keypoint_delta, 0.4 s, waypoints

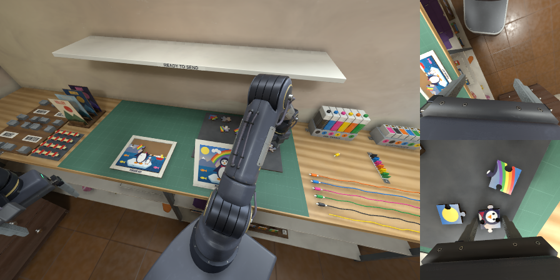R 328 651 521, 0 100 0, 98 0 20, 56. L -426 434 130, 0 100 0, -60 0 -80, 110. Base. Head -53 49. Camera 674, 0 75 66, 100 0 0

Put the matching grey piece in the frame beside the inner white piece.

R500500501549500508450500488 L500500500500500500500500500 B500500500
